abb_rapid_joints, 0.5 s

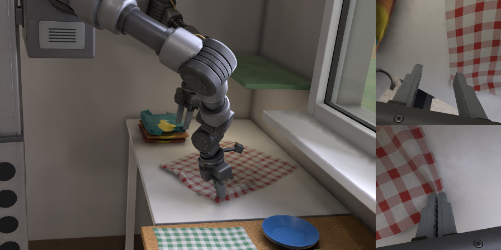R joints 64 46 -117 94 -26 -30 -64, 488 -333 769, 34 6 -94, 17 -98 0, 2. L joints 82 -7 -117 69 -68 7 -3, 488 14 875, -12 7 -99, 16 -98 -8, 44. Torso joints 847. Base. Camera -91 -1375 1386, 38 87 -32, 93 -37 8
T_ROB_R: MoveAbsJ [64.4,46.3,-116.7,94.0,-26.0,-30.2,-64.5], vmax, fine, tool0;
T_ROB_R: g_MoveTo 2.2;
T_ROB_L: MoveAbsJ [81.8,-6.7,-117.3,68.9,-67.7,7.5,-3.1], vmax, fine, tool0;
T_ROB_L: g_MoveTo 44.3;
Set_torso [847.1];
Set_base [0.0,0.0,0.0];

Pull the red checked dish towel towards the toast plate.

T_ROB_R: MoveAbsJ [62.1,50.2,-118.0,102.1,-23.2,-36.3,-65.0], vmax, fine, tool0;
T_ROB_R: g_MoveTo 0.6;
T_ROB_L: MoveAbsJ [79.5,-5.0,-112.2,68.5,-69.9,2.9,16.3], vmax, fine, tool0;
